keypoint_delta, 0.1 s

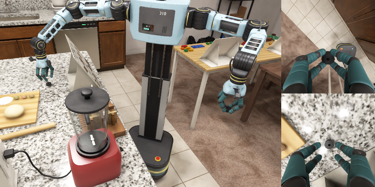R -571 663 1124, 0 100 0, 24 0 97, 34, tips 18 -25 131, 19 25 131, -19 25 131, -19 -25 131. L 400 523 688, 0 100 0, -95 0 30, 9, tips 18 12 130, 19 -13 130, -19 -12 130, -19 13 130. Base. Camera 729, 3 56 83, 100 -5 0

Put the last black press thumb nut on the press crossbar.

R501512502500500505500499496i500500500m500500500 L500500500509500497491500503t500497499i501503499m501505498r501495498 B500500500
